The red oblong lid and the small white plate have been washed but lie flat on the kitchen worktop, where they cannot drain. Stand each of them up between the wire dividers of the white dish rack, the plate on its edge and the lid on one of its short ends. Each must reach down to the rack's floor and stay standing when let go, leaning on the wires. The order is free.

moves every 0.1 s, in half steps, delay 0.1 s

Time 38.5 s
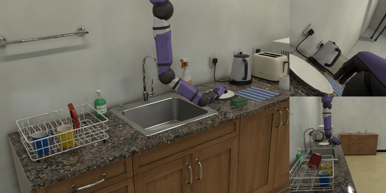C520 R611683750539568561537427557035t515523622i521573623m504572623r487573619l473575608e523629695

R483504530503488500500
hold
hold
hold
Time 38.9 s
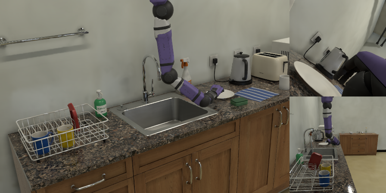C520 R607684755535567565532426559035t515523622i521573623m504572623r487573619l473575608e526628695

hold
R500502500
R499504504
R499506507
R500506510
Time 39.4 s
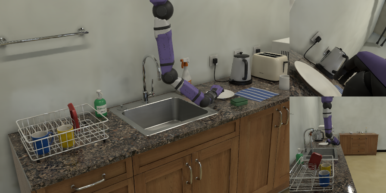C520 R607684756535567565532426559035t515523622i521573623m504572623r487573619l473575608e527628695

R501506508
R500508510
R500508510
R500508510
